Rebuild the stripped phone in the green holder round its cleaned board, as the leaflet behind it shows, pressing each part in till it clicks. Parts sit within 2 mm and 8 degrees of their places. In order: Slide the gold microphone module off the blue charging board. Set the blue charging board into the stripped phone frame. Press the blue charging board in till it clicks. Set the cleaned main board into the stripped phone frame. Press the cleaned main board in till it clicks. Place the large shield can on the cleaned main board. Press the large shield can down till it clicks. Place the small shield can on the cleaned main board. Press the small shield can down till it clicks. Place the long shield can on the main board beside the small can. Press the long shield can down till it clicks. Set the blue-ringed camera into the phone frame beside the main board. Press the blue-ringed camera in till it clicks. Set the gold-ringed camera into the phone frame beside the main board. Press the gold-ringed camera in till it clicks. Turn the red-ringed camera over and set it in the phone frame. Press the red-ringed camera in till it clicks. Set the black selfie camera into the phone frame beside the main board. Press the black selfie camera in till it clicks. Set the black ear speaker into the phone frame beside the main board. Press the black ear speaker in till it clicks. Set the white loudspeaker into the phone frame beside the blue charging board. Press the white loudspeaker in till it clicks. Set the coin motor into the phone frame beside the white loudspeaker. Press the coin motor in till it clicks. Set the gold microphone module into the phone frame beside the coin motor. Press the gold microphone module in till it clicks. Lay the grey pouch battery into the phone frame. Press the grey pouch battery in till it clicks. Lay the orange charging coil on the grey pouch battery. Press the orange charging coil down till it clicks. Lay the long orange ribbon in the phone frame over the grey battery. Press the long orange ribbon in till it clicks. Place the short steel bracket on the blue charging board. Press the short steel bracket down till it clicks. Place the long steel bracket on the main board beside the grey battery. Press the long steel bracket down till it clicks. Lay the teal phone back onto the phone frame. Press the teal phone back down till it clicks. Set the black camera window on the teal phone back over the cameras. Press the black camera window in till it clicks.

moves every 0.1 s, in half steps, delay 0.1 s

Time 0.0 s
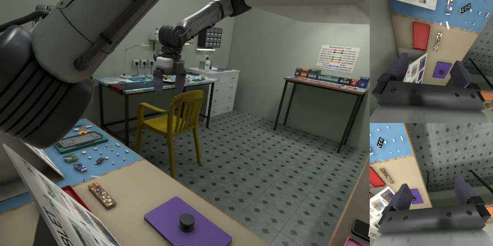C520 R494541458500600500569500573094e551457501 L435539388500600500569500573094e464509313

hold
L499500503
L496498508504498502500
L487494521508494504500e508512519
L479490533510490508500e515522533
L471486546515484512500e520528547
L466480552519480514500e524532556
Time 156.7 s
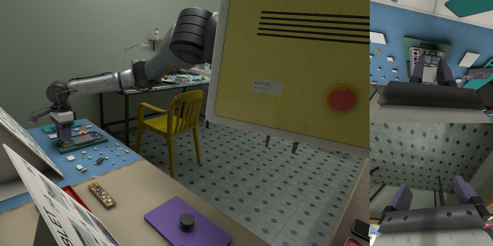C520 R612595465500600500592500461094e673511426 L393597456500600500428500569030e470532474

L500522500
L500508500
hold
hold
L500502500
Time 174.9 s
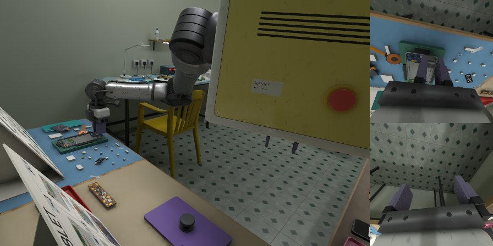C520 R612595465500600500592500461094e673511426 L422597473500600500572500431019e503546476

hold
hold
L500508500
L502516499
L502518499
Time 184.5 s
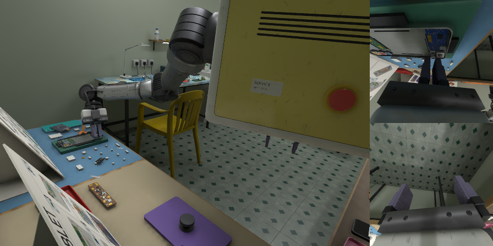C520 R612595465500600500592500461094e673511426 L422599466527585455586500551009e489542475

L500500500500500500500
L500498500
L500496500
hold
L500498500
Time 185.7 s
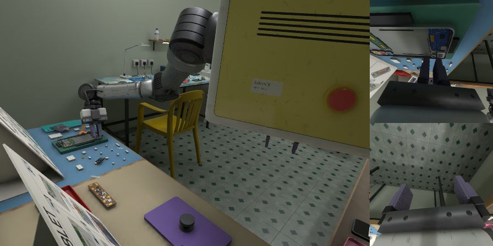C520 R612595465500600500592500461094e673511426 L421599467522592467582501557012e491540477

L484508516540478531500
L483506514539476532500
L485506513535478530500
L491508508522486519500
L498510504
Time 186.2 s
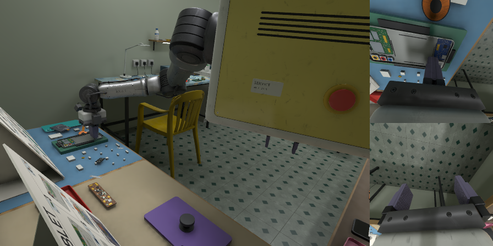C520 R612595465500600500592500461094e673511426 L417601470501600499570500572000e496537480

L498510501
L500514500
L500518500
L502518499
L502518499
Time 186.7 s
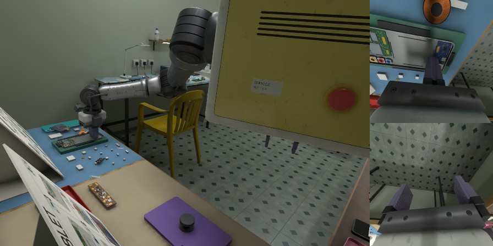C520 R612595466500600500592500461094e673511426 L417602470500600500569500572000e496538479

hold
hold
hold
L502508499
L501496497501502502525
L502488489501506502500
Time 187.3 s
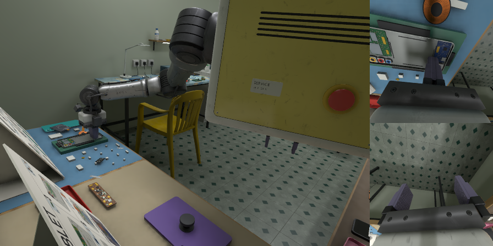C520 R612595465500600500592500461094e673511426 L417602470501600500570500572000e496538479

L502480474500514500500
L504478449500528500500
L504482425500542500500
L505488412500548500500
L506494409500550500500
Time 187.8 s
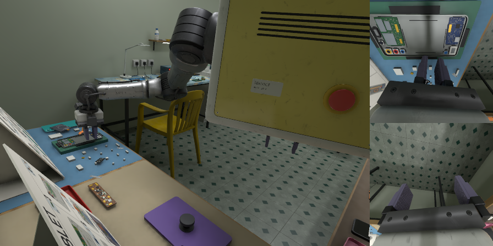C520 R612595465500600500592500461094e673511426 L418597456500600500587500550025e496543477

L507502411500550500500e491542470
L506510413500548500500e489544466
L505512426500542500500e491542465
L503512440497534499500e493536468
L503510462497522499500
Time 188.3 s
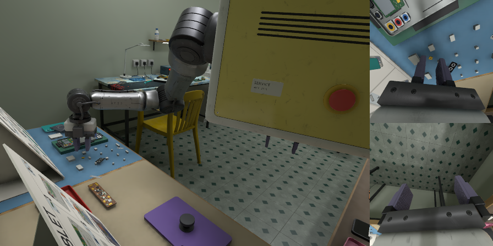C520 R612595465500600500592500461094e673511426 L419599435500600500599500512025e494553468

L503508479500512500500
L502504492
hold
hold
L500512500500500500490
L500522500
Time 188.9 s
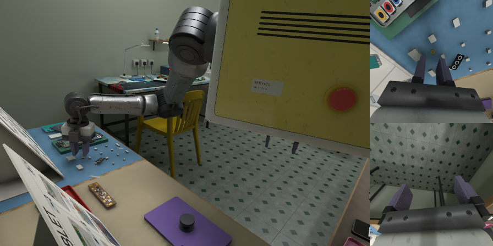C520 R612595465500600500592500461094e673511426 L420600433500600500600500507025e494556466

L501526502
L501522502
L501518502
L500514500
L500510500
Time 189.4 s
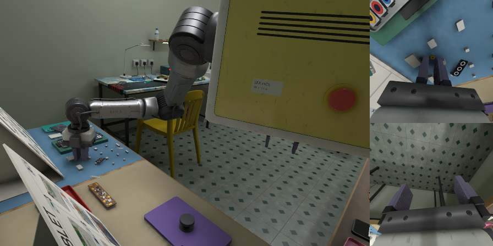C520 R612595465500600500592500461094e673511426 L420606433500600500600500507015e495557465

L500506500
hold
L500502500500500500493
hold
hold
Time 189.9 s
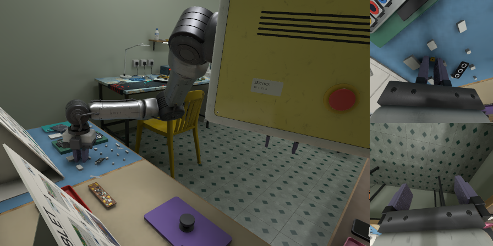C520 R612595465500600500592500461094e673511426 L420606433500600500600500507013e495557465

hold
hold
hold
L500486500500500500497
L501468504500504500507
L497454531500522500500
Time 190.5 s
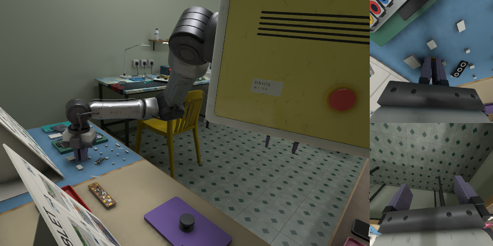C520 R612595465500600500592500461094e673511426 L420603433500600500600500506008e495557465

L491452562500540500500
L491462583500554500500
L490478592500560500500e512494507
L489494594500564500500e508498504
L489502594502562499500
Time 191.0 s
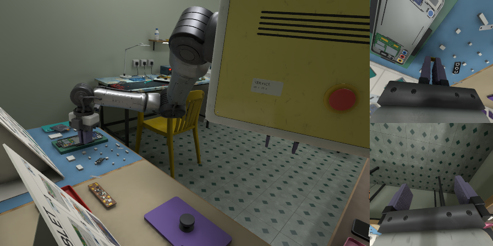C520 R612595465500600500592500461094e673511426 L417595454500600499591500460008e498555467

L492506581502552499500
L494508562500542500500
L496508541501530502500
L497506524501518502500
L498502511
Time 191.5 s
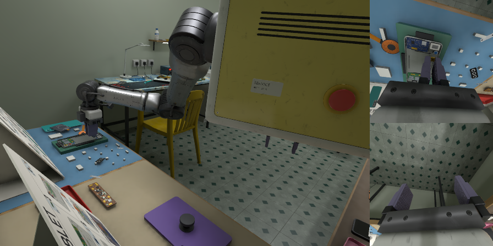C520 R612595465500600500592500461094e673511426 L416597468500600500572500431008e497557466

hold
hold
hold
L500510500
L500518500
L500518500
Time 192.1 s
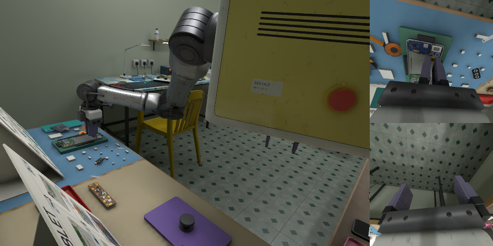C520 R612595465500600500592500461094e673511426 L416598469500600500572500431008e497557466

L500514500
L498510501
L500508500
L500506500
L500504500500500500510
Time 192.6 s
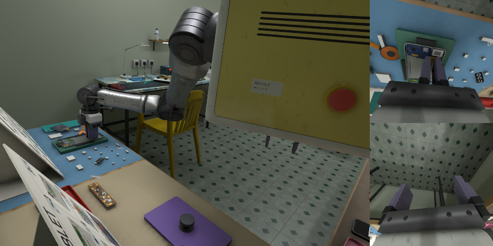C520 R612595465500600500592500461094e673511426 L415601469500600500572500431008e497558465

L500502500500500500503
hold
L500498500
L500496500
L500496500
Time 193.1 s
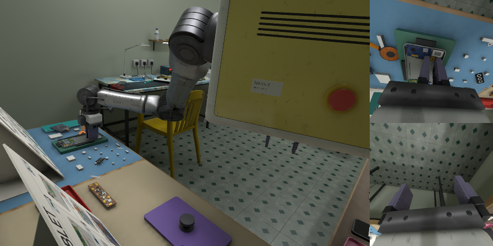C520 R612595465500600500592500461094e673511426 L415601469500600500572500431011e497558465

hold
hold
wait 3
L494500502500500500489
L491500504
L493502504
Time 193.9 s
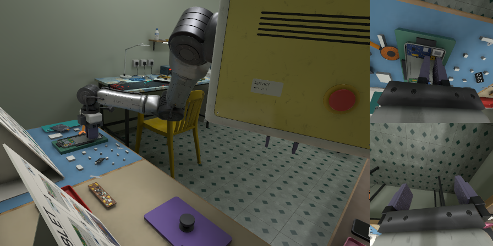C520 R612595465500600500592500461094e673511426 L415601469500600500572500431011e496558465

L498506501
L500510500
L500512500
L500516500
L500520500
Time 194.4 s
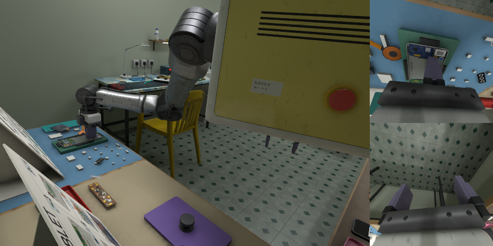C520 R612595465500600500592500461094e673511426 L414602470500600500572500431000e496558465

L500520500500500500500e500500500
hold
hold
hold
L500508500
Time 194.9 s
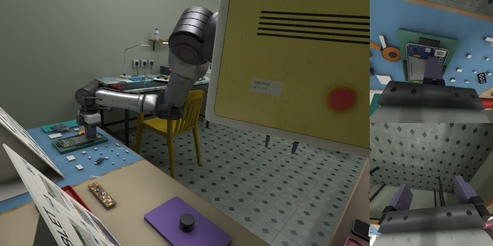C520 R612595465500600500592500461094e673511426 L414602470501600500572499430000e495557465

L500496500499498503540
L493486504501490502540
L481478511503480501540
L462476519505462497540
L451478524507446496540
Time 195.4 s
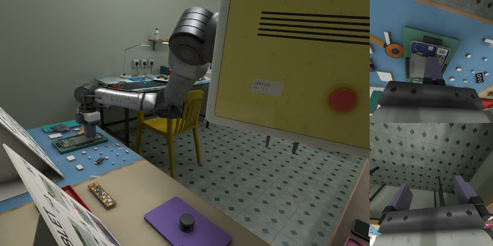C520 R612595465500600500592500461094e673511426 L412599471501600502579500438008e491553468

L444478528509438496540
L444482528509436496540e446448520
L446486527511436498534e448450516
L446486527512436499500
L446490527510438500500
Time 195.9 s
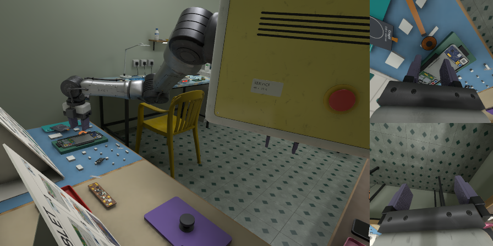C520 R612595465500600500592500461094e673511426 L397594478501599511599500490053e477541472

L446494527510438500500
L444496528511436502500
L444498528511436505500
L446502527509438506500
L446506527509438506500
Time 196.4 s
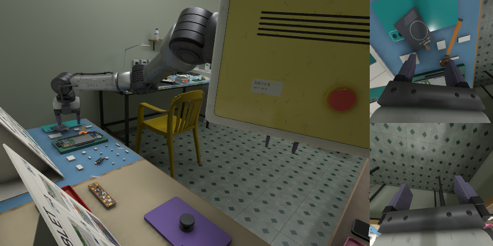C520 R612595465500600500592500461094e673511426 L383593485491598518589500546064e466534470

L446508527509436506500
L446508527508438509500e464486483
L452508523506446508500e466488482
L464508518504458507500
L476506511503472505500
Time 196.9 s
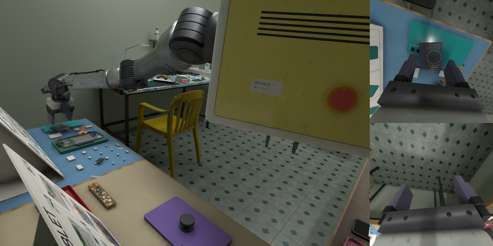C520 R612595465500600500592500461094e673511426 L369595492476596516553500585064e457531466

L486504507502484503500
L493502504501492502500
L498500501
hold
hold
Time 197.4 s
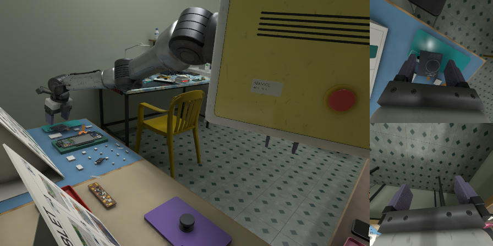C520 R612595465500600500592500461094e673511426 L367596493472595514544500590064e455531464

L500510500
L500520500
L502526499
L502524499
L500518500
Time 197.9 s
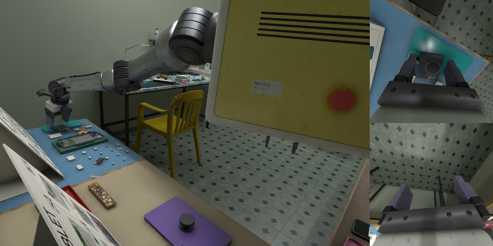C520 R612595465500600500592500461094e673511426 L367600493472595514544500590064e454533462

L498512501
L500508500
L500506500
hold
hold
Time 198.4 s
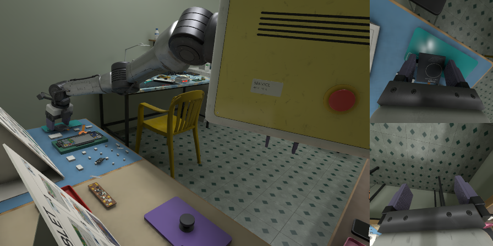C520 R612595465500600500592500461094e673511426 L367603494472595514544500590064e453534460

L500500500
L500500500500500500489
hold
hold
L500500500
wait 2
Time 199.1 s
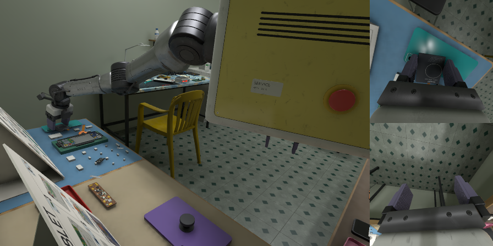C520 R612595465500600500592500461094e673511426 L367603494472595514544500590057e453534460

hold
L500500500500500500495
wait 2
L503484498500504500500
L511468495500510500500
L525464488500532500500
L543470478498552501500
L550478471498564501500e551498536
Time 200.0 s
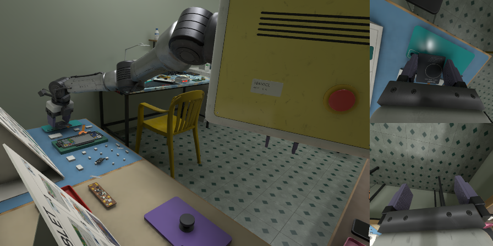C520 R612595465500600500592500461094e673511426 L370597492475595518558500582057e461533468

L553484471499566498500
L550486471499566498500
L550488471500566500500
L552494470500566500500
L553496471499566498500
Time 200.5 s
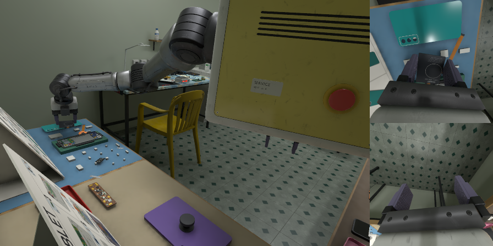C520 R612595465500600500592500461094e673511426 L384592484489595529593500536057e471536472

L553498471499566498500e521522498
L552502470500566500500e518524495
L552506470500566500500
L552508470499566498500
L553510471499566498500
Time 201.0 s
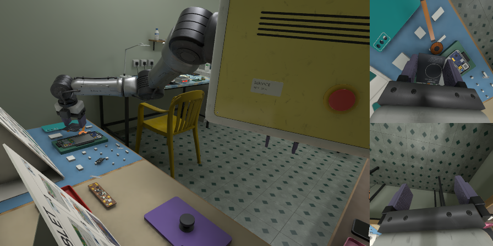C520 R612595465500600500592500461094e673511426 L398592476507595530597501477057e476544470

L550512471500564500500
L542512476500554500500
L534510482499542498500e515524487
L523506487500530500500e510514493
L514502493500518500500
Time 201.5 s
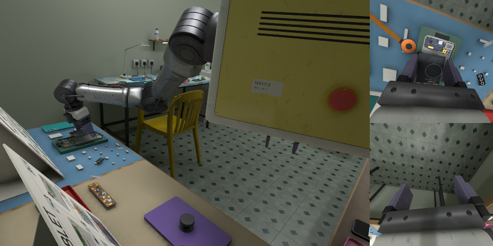C520 R612595465500600500592500461094e673511426 L409595470520595523575500434057e481552466

hold
L502500499
L500500500500500500500
hold
L500502500
L498508501
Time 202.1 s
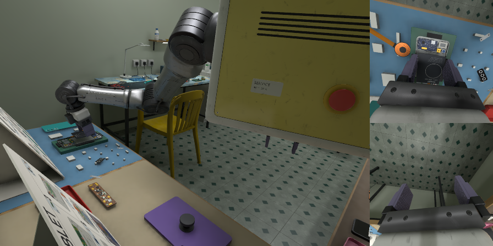C520 R612595465500600500592500461094e673511426 L411595470522595522572500430057e482552465

L498514501
L497516499
L499514498
L500510500
L500508500
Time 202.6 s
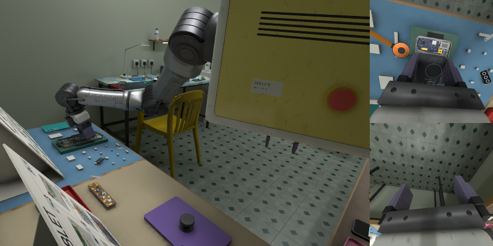C520 R612595465500600500592500461094e673511426 L410599470522595522572500430057e482553464

L500506500
L500504500500500500510
L500502500500500500503
L500500500
L500498500
hold
L500498500
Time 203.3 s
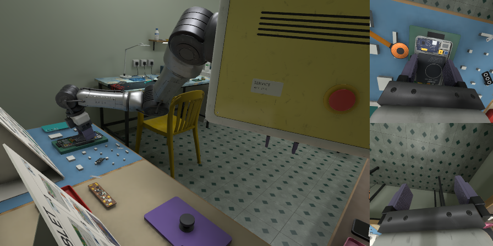C520 R612595465500600500592500461094e673511426 L410599470522595522572500430057e482554464

L500498500
hold
hold
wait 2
L494502495486500512460
L488504489475500524460
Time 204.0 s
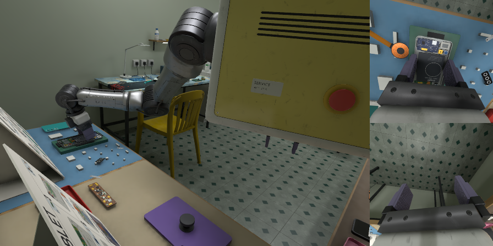C520 R612595465500600500592500461094e673511426 L410599469521595522572500430060e483554464

L487506485470500530460
L487506485471500529460
L492504491481500518460
L496502498493500507463
hold
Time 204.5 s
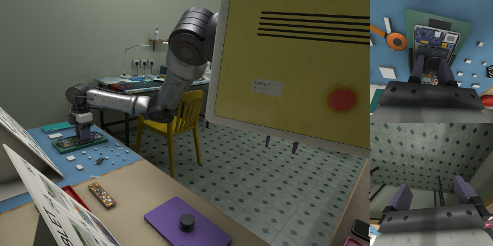C520 R612595465500600500592500461094e673511426 L407600466500600500572500430023e488559461

hold
L500504500
L500506500
L500510500e501498502
L500512500e501498502
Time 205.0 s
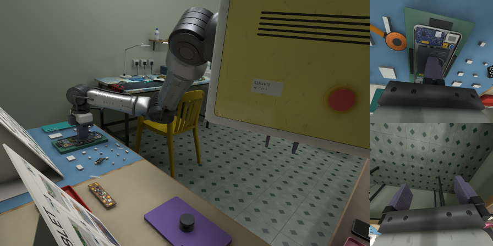C520 R612595465500600500592500461094e673511426 L407601466500600500572500430000e488559461

L500516500
L502520499
hold
hold
hold
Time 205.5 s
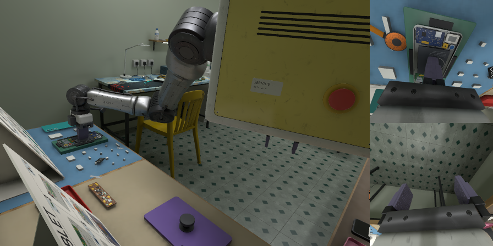C520 R612595466500600500592500461094e673511426 L407601466500600500572500430000e489559461

L500508500
L500498500500498500540
L498488501498486501540
L498482504497470502540
L497482509495450503540
L495488511493436504540
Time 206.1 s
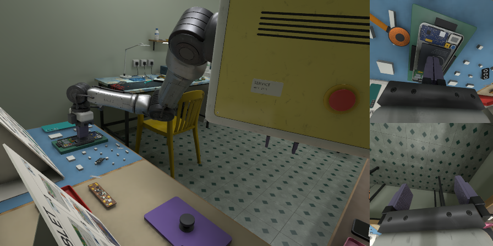C520 R612595465500600500592500461094e673511426 L407599467499600498584500446009e489556464

L495492511491432504535e497466528
L494492509491430504500
L493490512491430501500
L493490512490430500500
L495492511490430500500
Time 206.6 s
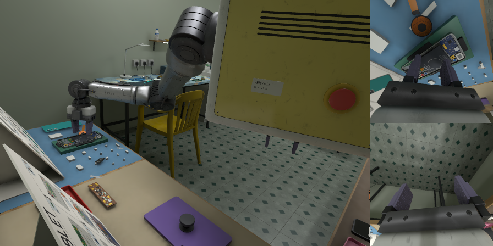C520 R612595465500600500592500461094e673511426 L405596470501599489600499507044e486548470

L495494511490430500500
L495494511491430497500
L494492509492430496500
L495492511494430495500
L495494511494428495500
